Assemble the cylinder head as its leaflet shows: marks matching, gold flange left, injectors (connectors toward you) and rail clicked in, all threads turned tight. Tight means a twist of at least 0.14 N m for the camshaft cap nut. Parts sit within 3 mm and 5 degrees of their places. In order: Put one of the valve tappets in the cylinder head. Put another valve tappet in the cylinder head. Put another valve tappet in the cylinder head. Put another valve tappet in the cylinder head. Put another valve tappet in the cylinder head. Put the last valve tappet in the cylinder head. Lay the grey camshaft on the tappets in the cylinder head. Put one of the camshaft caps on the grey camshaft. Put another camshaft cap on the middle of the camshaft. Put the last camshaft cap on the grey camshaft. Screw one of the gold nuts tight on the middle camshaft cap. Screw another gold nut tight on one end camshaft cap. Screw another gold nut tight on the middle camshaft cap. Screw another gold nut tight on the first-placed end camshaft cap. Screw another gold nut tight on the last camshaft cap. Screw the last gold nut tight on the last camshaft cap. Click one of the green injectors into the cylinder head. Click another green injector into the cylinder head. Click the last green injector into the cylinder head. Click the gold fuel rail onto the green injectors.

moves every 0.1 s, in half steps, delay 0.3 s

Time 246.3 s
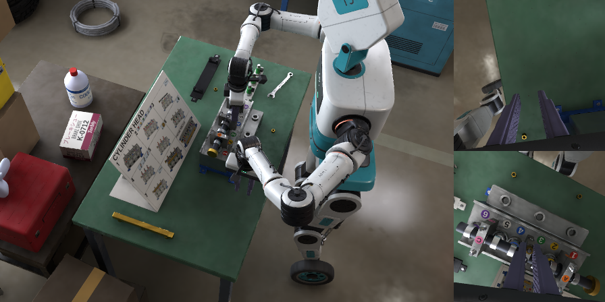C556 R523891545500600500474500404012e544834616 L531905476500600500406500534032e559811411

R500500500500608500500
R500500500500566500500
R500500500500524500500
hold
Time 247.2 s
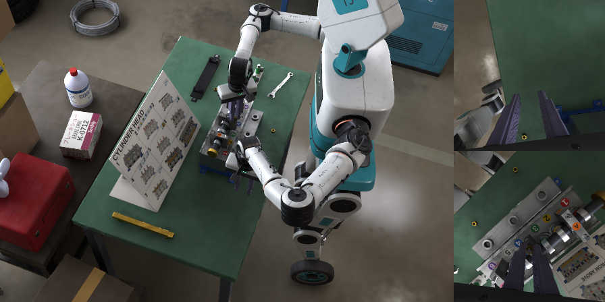C556 R523891545500600500406500466012e544834616 L531905476500600500406500534032e559812411

hold
hold
R500500500500492500500
R500500500500452500500
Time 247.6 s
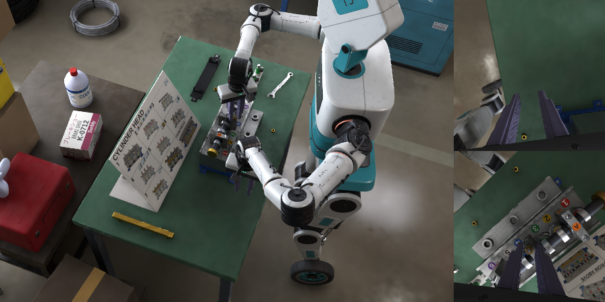C556 R523891545500600500406500466021e544834616 L531905476500600500406500534032e559812411

R500500500500410500500
R500500500500390500500
R500500500500384500500
R498500499500384500500
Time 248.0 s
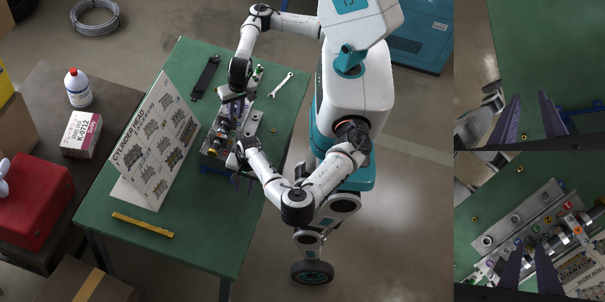C556 R523891545500600500424500435021e544834616 L531905476500600500406500534032e559812411

R498500499500384500500
R500500500500384500500
R500500500500384500500
R500500500500384500500
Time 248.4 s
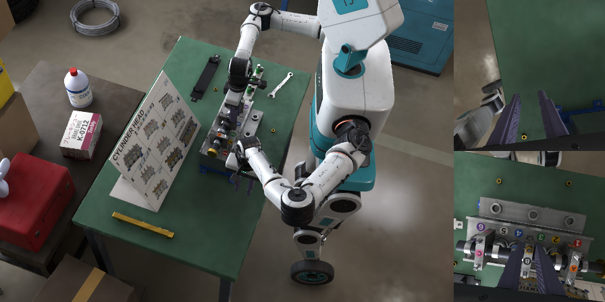C556 R523891544500600500489500401021e544833616 L531905476500600500406500534032e559812411

R500500500500386500500
R500500500500386500500
R500500500498384499500
R500500500498384499500
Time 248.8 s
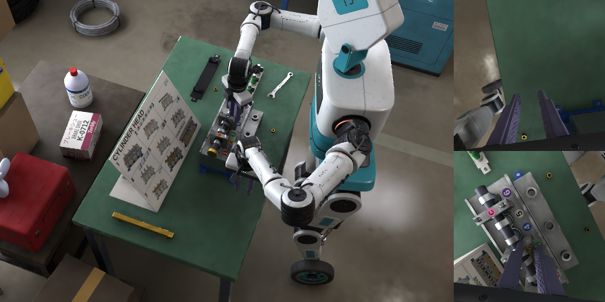C556 R523891544500600500570500428021e544832616 L531905476500600500406500534032e559812411

R500500500500384500500
R500500500500384500500
R500500500500384500500
R500500500500386500500
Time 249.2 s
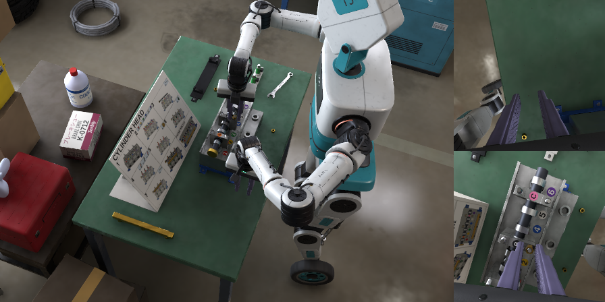C556 R523891545500600499598500518021e544831617 L531905476500600500406500534032e559812411

R500500500500386500500
R500500500500384500500
R500500500500384500500
R500500500500384500500
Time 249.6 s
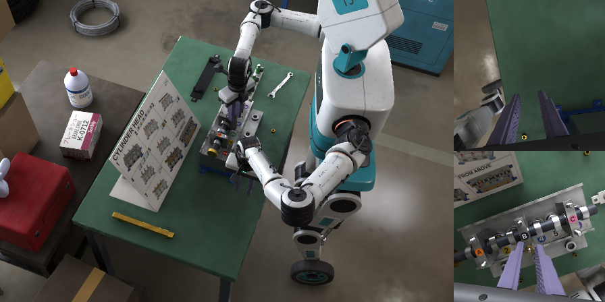C556 R523891544500600500559500581021e544830616 L531905476500600500406500534032e559812411

R500500500500384500500
R502500501500384500500
R502500501500394500479
R500500500500434500500
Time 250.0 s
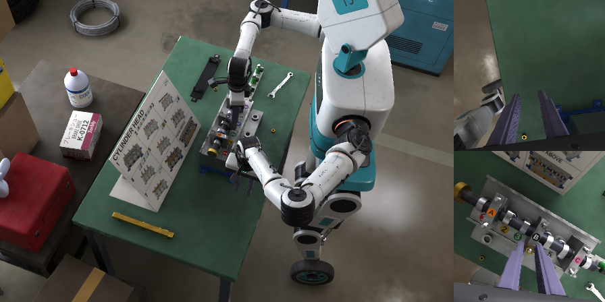C556 R523891544500600500475500597021e544830616 L531905476500600500406500534032e559812411

R500500500500476500500
hold
hold
hold
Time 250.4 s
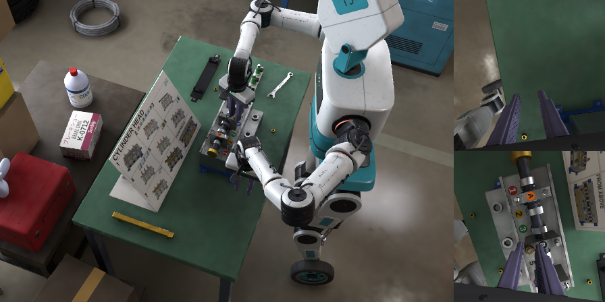C556 R523891544501600500424500565021e544830616 L531905476500600500406500534032e559812411

R500500500500508500500
R500500500500546500500
R500500500500588500500
R500500500500608500500
